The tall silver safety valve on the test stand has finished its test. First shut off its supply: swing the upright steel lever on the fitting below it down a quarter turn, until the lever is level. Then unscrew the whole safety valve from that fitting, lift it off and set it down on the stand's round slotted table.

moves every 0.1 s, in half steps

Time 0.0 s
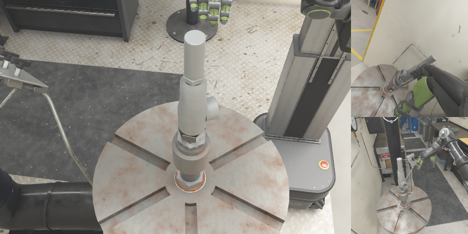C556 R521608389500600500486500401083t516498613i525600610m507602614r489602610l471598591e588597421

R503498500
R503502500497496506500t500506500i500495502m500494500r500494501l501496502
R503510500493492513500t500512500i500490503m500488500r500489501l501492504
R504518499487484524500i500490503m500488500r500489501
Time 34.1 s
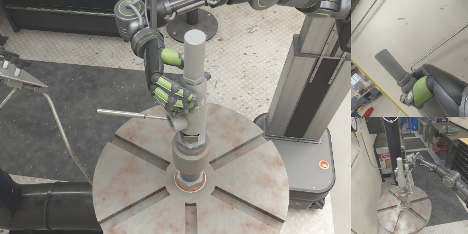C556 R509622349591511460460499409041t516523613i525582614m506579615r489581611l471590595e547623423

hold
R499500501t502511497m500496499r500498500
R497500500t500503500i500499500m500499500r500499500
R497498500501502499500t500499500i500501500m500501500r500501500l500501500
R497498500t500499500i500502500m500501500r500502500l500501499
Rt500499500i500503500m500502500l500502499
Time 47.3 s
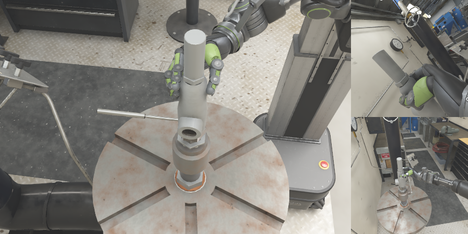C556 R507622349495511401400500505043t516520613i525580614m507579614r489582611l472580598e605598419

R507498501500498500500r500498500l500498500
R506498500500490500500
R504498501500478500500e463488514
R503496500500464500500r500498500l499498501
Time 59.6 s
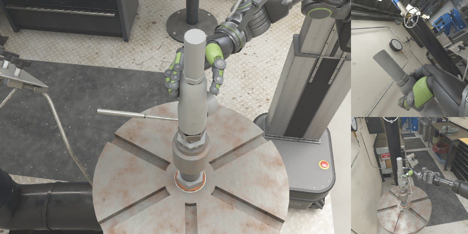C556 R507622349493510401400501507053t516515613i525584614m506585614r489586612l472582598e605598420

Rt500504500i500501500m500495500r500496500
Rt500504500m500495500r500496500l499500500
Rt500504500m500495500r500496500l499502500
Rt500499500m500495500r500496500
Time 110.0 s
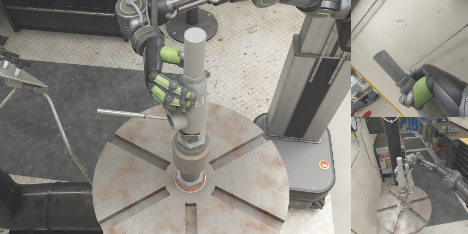C556 R508621348589511456456499410044t516519613i525579614m507579614r489582611l472579598e549620422

Rt500499500m500501500
Rt500499500i500502500m500502500r500502500l500503499
Rt500499500i500503500m500503500r500503500l500503499
Rt500496500i500505500m500505500r500505500l500505499
Rt500493500i500508499m500508500r500506500l499510497
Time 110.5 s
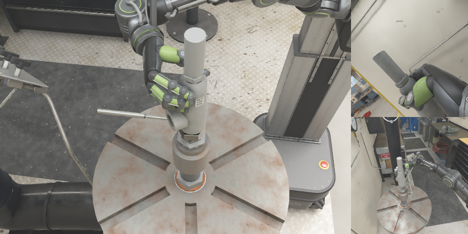C556 R507621349589510456456500410049t516517613i525582614m507582614r489585611l473580598e549620423

Rt500494500i500506499l499509497
Ri500503500l499506498
Rt500499500
Ri500502500
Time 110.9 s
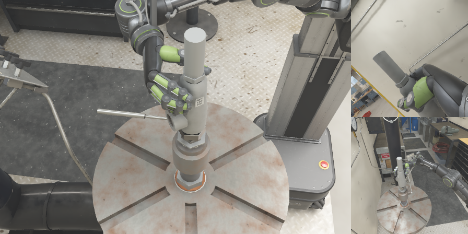C556 R507621349589510456456500410060t516512613i525586613m507589614r489589611l472589595e549620423

Ri500502500l500499500
R504498501500506500500
R504500501500516500500
R507498501500526500500l500499501
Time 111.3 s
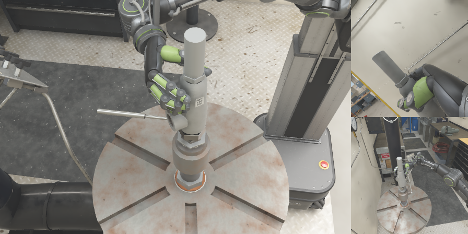C556 R507621348586510450450500413061t516512613i525588613m507589614r489589611l472588595e551617423

R507498504500532500500
R507498504500540500500e563434516
R506498506501548501500l500501500e573436518
R507498504501558501500e592436514
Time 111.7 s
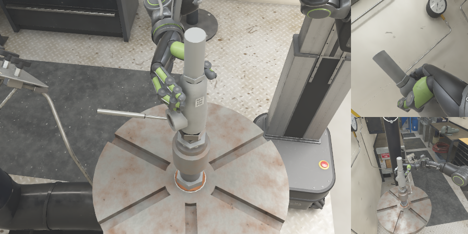C556 R507621348568510428427500431061t516512613i525589613m507589614r489589611l472588596e563604425

R510498504503564500500e610452490
R511500503500568500500e623466477
R510500502500570500500e623480474
R507500501500566500500e613492479
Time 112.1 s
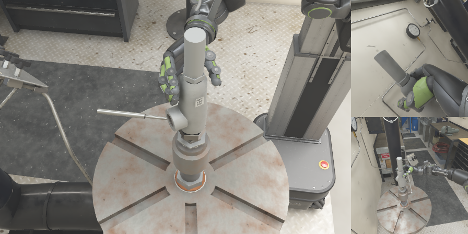C556 R508620349529510405404499471061t516512613i525589613m507589614r489589611l472588595e586596423

R507500501501558499500
R506502500501544499500e572508488
R506502497500534500500
R504500499500520500500
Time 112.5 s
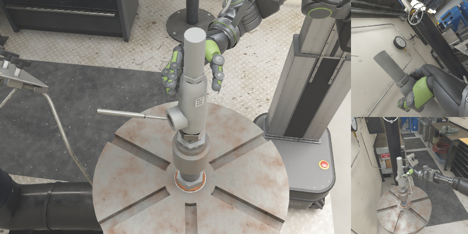C556 R507621349500511401400500500061t516512613i525589613m507589614r489589611l472588595e602597420

hold
hold
Rt500502500m500498500r500498500l500498501
Rt500505500i500497501m500495500r500495500l500496502
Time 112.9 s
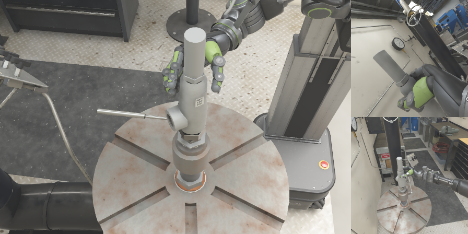C556 R507621349499511401400500501060t516512613i525589613m507588614r489588611l472587596e604598419

R504498499r500495500
Rt500505500i500496501m500495500r500495500l500496501
Rt500504500i500494501m500495500r500495500
Rt500504500i500499500m500495500r500495500
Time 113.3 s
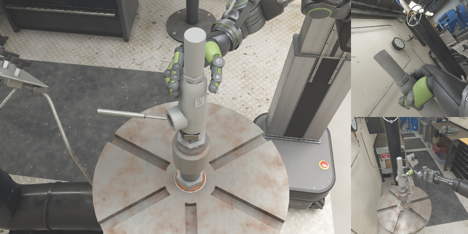C556 R507621349499511401400500501049t516518613i525583614m507582614r489583611l472583597e604598419

Rt500504500i500501500m500495500r499500500
Rt500504500i500502500m500495500r500501500
Rt500502500i500497500m500499500r500499500l500498501
Rt501508498i500493500m500498499l500494502
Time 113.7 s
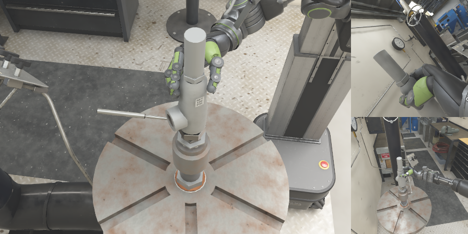C556 R507621349499511401400500501046t516520614i525583614m507581615r489583611l472582597e604598419

Rt501514497i500490500m500495499r500497500
Rt501516496m500494499r500496500l500501500
Rl501500500
R504498501499492499500l500499500
R501498501499482499500r500496500l500499500
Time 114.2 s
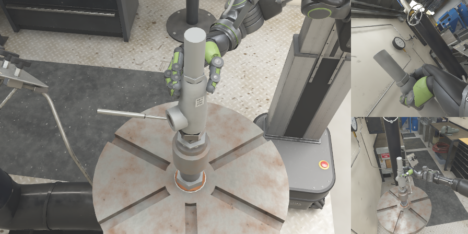C556 R507621348502511401400500498042t516521613i525579614m507580614r489582611l472581598e603598420

R500496500500470500500i499493500
R500496500500460500500l500502500
R499496499500450500500
R499498499499442501500e399504517
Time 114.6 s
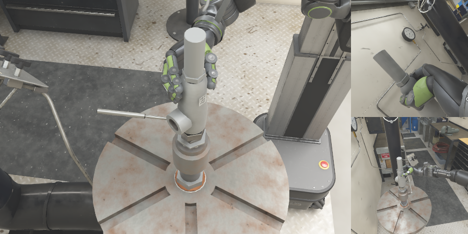C556 R507621348529511405404500470042t516521613i524579614m507580614r489582611l472582597e590595425

R499498499499438501500t502516497i500494500l500499500
R497498497500436500500
R499498496500436500500l500498500
R499498496500438500500
